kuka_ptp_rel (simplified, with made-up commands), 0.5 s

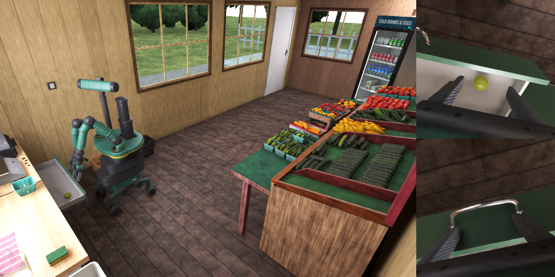R joints -28 52 -14 128 -3 -25 25, 472 -118 530, 45 1 -89, -2 100 0, 110. L joints -19 31 -11 127 -14 2 26, 486 151 633, 35 4 -94, -2 100 3, 90. Torso joints 405. Base. Camera 849 2296 2095, -61 -62 -49, -72 70 1

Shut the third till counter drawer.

R: PTP_REL {A1 1.18, A2 7.02, A3 -1.07, A4 -10.73, A5 4.57, A6 -6.16, A7 -3.23}
R: GRIP(110.0)
L: PTP_REL {A1 -0.04, A2 -0.18, A3 -0.02, A4 0.06, A5 0.00, A6 0.11, A7 0.00}
